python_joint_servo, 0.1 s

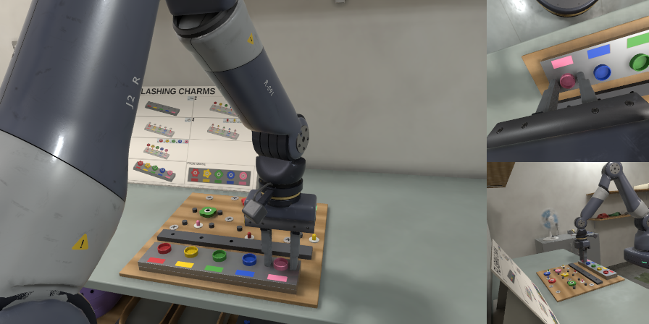R joints 19 38 100 1 42 -20, 440 -131 43, 0 1 -100, 0 100 1, 35. Torso joints 498. Base. Camera -50 -216 417, 90 26 -36, 26 -96 -5
arm.servo_j([0.336, 0.666, 1.751, 0.010, 0.725, -0.348])
arm.gripper.move(0.035)
torso.move(0.498)
base.move(0.000, 0.000, 0.000)

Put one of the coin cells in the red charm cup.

arm.servo_j([0.332, 0.652, 1.746, 0.009, 0.744, -0.344])
arm.gripper.move(0.040)
